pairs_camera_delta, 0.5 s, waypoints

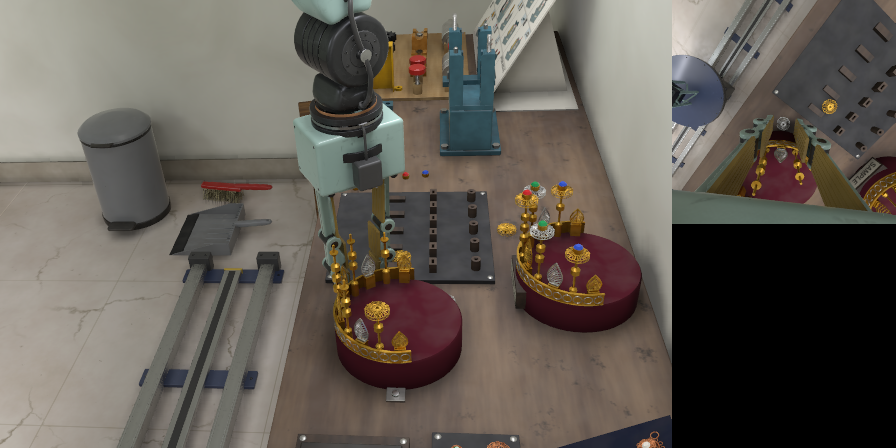R 34 66 1091, 8 82 57, 91 -29 29, 42. Camera 730, -8 -82 -57

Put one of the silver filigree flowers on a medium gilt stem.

position x=+2 y=+24 z=+16 rotation rx=+0.2 ry=-0.3 rz=+0.3
